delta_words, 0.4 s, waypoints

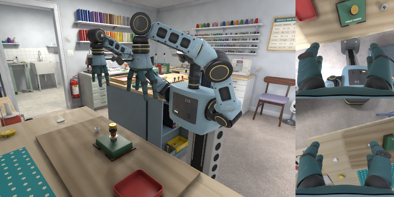R -245 175 825, 0 100 0, 52 0 -85, 112, tips 19 -66 131, 19 66 131, -19 66 131, -19 -66 131. L -23 156 564, 0 100 0, -52 0 85, 112, tips 19 66 131, 19 -66 131, -19 -66 131, -19 66 131. Base. Camera 384, 0 31 95, 100 -1 0

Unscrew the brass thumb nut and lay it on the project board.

R left 1 away 2 L left 1 up 1 away 2 B570458466
